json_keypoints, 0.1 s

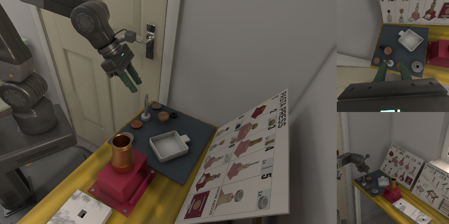R 359 -327 181, 42 -34 -84, -76 -64 -12, 35. Base. Camera 88 -800 515, 53 57 -63, 79 -61 11
{"arm": {"points": [308.6, -286.9, 281.8, 379.9, -309.8, 184.1, 338.3, -345.0, 177.3]}, "base": [0.0, 0.0, 0.000]}

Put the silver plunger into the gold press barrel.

{"arm": {"points": [314.6, -270.7, 265.4, 388.5, -290.9, 169.0, 352.2, -332.0, 165.4]}, "base": [0.0, -0.2, 0.000]}
